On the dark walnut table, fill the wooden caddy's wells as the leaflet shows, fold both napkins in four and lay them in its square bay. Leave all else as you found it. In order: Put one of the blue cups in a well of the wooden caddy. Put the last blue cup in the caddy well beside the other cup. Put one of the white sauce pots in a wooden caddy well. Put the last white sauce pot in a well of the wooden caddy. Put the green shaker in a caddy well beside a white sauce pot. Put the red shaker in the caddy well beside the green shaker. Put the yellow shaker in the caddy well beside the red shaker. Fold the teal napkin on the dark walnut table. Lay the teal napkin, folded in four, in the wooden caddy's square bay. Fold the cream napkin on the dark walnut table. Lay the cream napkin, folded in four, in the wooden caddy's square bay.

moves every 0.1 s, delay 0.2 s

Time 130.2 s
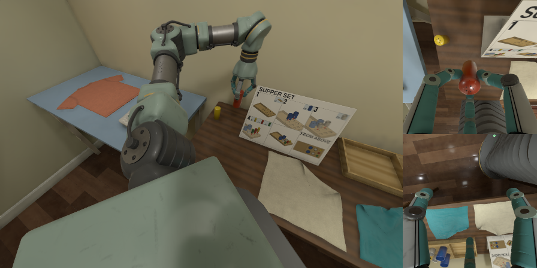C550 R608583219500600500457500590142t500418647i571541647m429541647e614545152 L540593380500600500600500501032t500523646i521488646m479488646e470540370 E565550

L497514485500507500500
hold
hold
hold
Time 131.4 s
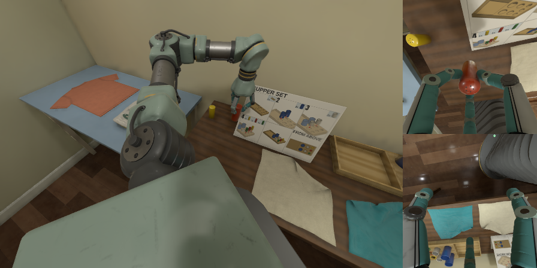C551 R609583219500600500457500590142t500418647i571541647m429541647e615545151 L540602372500600500599500486032t500523646i521488646m479488646e471543370 E565550

B542457485
Li475516485m525513486 B545454484
B546452482
B547451482
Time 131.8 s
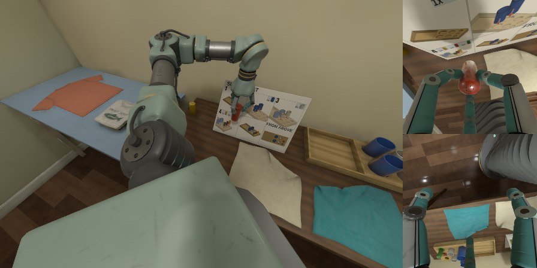C550 R608583219500600500457500590142t500418647i571541647m429541647e614545152 L539602372500600500599500487032t500523646i521488646m479488646e469543370 E565550

B547451482
B546452483
B543455484
B540459486
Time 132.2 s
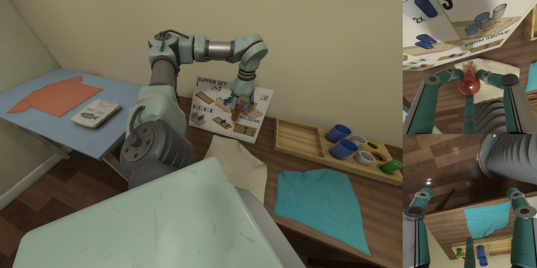C550 R608583219500600500457500590142t500418647i571541647m429541647e613545152 L539602372500600500599500487032t500523646i521488646m480487646e468543370 E565550

B535464487
B530470489
B524476491
B517482493
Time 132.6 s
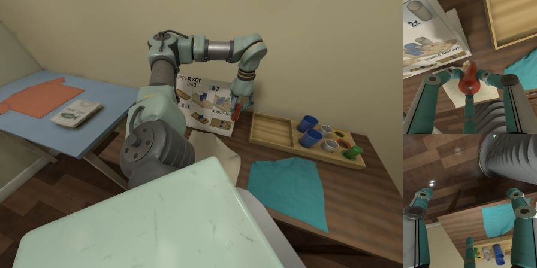C550 R607584219499600500457500590142t500418647i571541647m429541647e612545153 L538602372499600501599501487032t500523646i521488646m480487646e467543371 E565550

B510490496
B505496499
B505496498
B511492496
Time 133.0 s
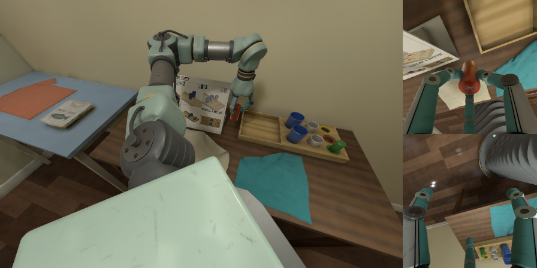C550 R607583219499600500457500590142t500418647i571541647m429541647e612545153 L538602372499600501599501487032t500523646i521488646m480487646e467543371 E565550

Li474515485m524515486 B520486494
B528480492
B535475489
B540471487
